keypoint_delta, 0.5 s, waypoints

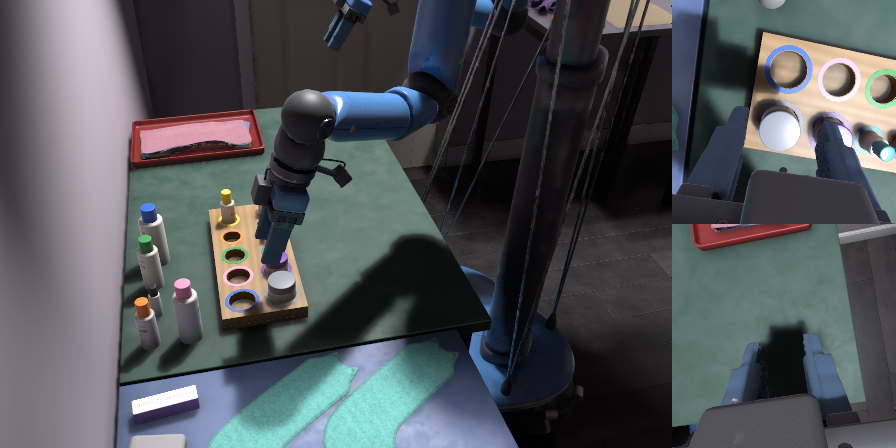R -4 559 1464, -48 87 -12, -23 0 97, 30. L -103 627 786, -30 95 -8, -24 0 97, 53. Base. Camera 1565, 0 60 80, 100 -1 0

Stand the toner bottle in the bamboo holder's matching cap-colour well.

R499500500 L372490442551510503547510519 B500500500
